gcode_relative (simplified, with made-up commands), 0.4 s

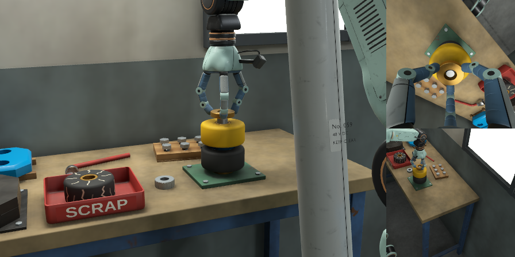R 472 86 160, -1 0 -100, -19 98 1, 47, tips 0 -32 146, 27 16 146, -28 16 146. Base. Camera -443 477 377, 91 -32 -25, -33 -94 -2

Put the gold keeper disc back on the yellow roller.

G91 G1 X-0.4 Y0.0 Z-15.3 A0.0 B0.0 C0.0 S32.7
